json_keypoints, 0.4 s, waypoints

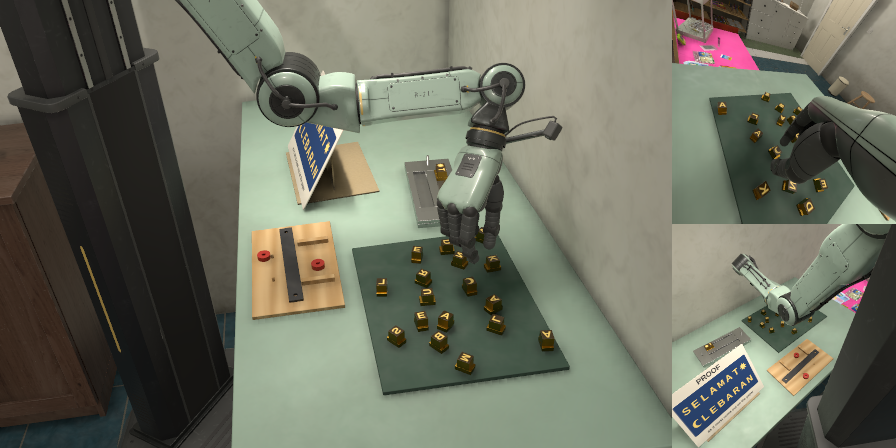R 575 123 88, 15 -2 -99, -24 -97 -2, 14, tips 20 33 149, 21 80 150, 8 52 89, -13 48 80. Base. Camera 847 -740 757, -45 70 -56, 87 49 -8
{"arm": {"points": [557.0, 125.4, 206.4, 579.1, 139.6, 88.1, 570.9, 106.8, 87.5], "thumb": [19.6, 33.1, 148.9], "index": [20.5, 79.7, 149.7], "middle": [8.1, 52.3, 89.4], "ring": [-13.3, 48.4, 79.5]}, "base": [0.0, 0.0, 0.000]}

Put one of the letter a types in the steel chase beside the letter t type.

{"arm": {"points": [584.4, 90.9, 195.5, 611.2, 95.8, 77.5, 593.5, 67.6, 77.0], "thumb": [19.8, 33.1, 148.9], "index": [20.3, 79.5, 149.7], "middle": [8.0, 52.7, 89.0], "ring": [-13.3, 48.5, 79.6]}}
